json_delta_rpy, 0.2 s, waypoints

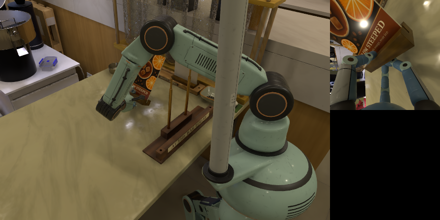R 467 271 62, 68 -58 -44, -26 37 -89, 18, tips 0 -29 147, -1 8 144, -11 7 142. Base. Camera -435 560 749, 69 -36 -63, -43 -90 3

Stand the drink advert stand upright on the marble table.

{"arm": {"position": {"x": 10.6, "y": -24.2, "z": -13.1}, "rotation": {"roll": -3.4, "pitch": -3.4, "yaw": -1.6}, "grip": 0.02, "thumb": {"thumb_x": 0.0, "thumb_y": 26.6, "thumb_z": -12.2}, "index": {"index_x": -19.8, "index_y": -20.0, "index_z": -20.8}, "middle": {"middle_x": 19.6, "middle_y": -12.5, "middle_z": -14.2}}, "base": {"forward": -0.2, "left": 0.1, "turn_left": 0.0}}
